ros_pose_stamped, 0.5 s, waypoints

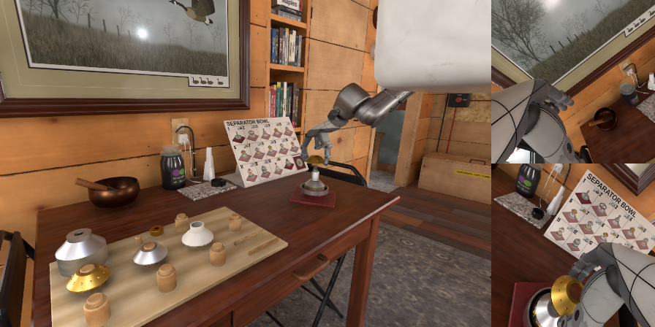R 525 -390 149, 0 0 -100, 100 -4 0, 64, tips 12 11 134, 26 90 136, 7 91 136, -12 47 60. L 646 191 603, 0 0 -100, -100 0 0, 104, tips 9 10 133, 25 -112 135, 7 -113 135, -11 -113 131. Camera 25 315 351, 76 -60 -25, -62 -79 0
right_pose: {position: {x: 0.5245, y: -0.3904, z: 0.1486}, orientation: {x: -0.723, y: -0.691, z: 0.001, w: 0.001}}
right_gripper: {position: 0.0635}
right_thumb: {thumb_x: 0.0121, thumb_y: 0.0109, thumb_z: 0.1338}
right_index: {index_x: 0.0256, index_y: 0.0899, index_z: 0.1357}
right_middle: {middle_x: 0.0069, middle_y: 0.0912, middle_z: 0.1357}
right_ring: {ring_x: -0.0116, ring_y: 0.0471, ring_z: 0.0600}
left_pose: {position: {x: 0.6463, y: 0.1907, z: 0.6033}, orientation: {x: 0.707, y: -0.707, z: -0.001, w: 0.000}}
left_gripper: {position: 0.1037}
left_thumb: {thumb_x: 0.0088, thumb_y: 0.0099, thumb_z: 0.1331}
left_index: {index_x: 0.0249, index_y: -0.1125, index_z: 0.1348}
left_middle: {middle_x: 0.0065, middle_y: -0.1126, middle_z: 0.1353}
left_ring: {ring_x: -0.0114, ring_y: -0.1131, ring_z: 0.1313}

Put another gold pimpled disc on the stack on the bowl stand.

right_pose: {position: {x: 0.5255, y: -0.3983, z: 0.1453}, orientation: {x: -0.729, y: -0.685, z: 0.001, w: 0.000}}
right_gripper: {position: 0.0489}
right_thumb: {thumb_x: 0.0111, thumb_y: 0.0229, thumb_z: 0.1328}
right_index: {index_x: 0.0256, index_y: 0.0843, index_z: 0.1354}
right_middle: {middle_x: 0.0068, middle_y: 0.0850, middle_z: 0.1351}
right_ring: {ring_x: -0.0111, ring_y: 0.0464, ring_z: 0.0604}
left_pose: {position: {x: 0.6465, y: 0.1909, z: 0.6033}, orientation: {x: 0.707, y: -0.707, z: -0.001, w: 0.000}}
